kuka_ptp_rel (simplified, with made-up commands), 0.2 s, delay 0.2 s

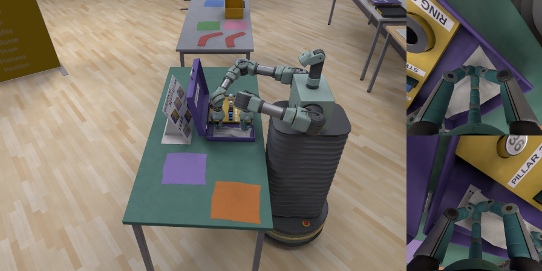R joints 93 25 -112 88 -110 82 38, 538 -135 28, 0 0 -100, -100 0 0, 0, tips 0 -1 146, 12 6 139, -3 8 148. L joints 101 -13 -119 98 -101 68 -113, 356 -131 28, 0 0 -100, -94 34 0, 1, tips 0 10 145, 6 -2 147, -9 -3 146. Torso joints 332. Base. Camera 475 1464 1354, 8 -75 -66, -100 -7 -4

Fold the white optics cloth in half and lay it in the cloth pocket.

R: GRIP(45.4)
R: SET_thumb({thumb_x 0.0, thumb_y -2.2, thumb_z -1.0})
R: SET_middle({middle_x -1.9, middle_y 0.1, middle_z -0.2})
L: GRIP(50.4)
L: SET_thumb({thumb_x 0.0, thumb_y 2.3, thumb_z 0.2})
L: SET_index({index_x 3.1, index_y -1.5, index_z -0.4})
L: SET_middle({middle_x -2.5, middle_y -1.4, middle_z 0.3})
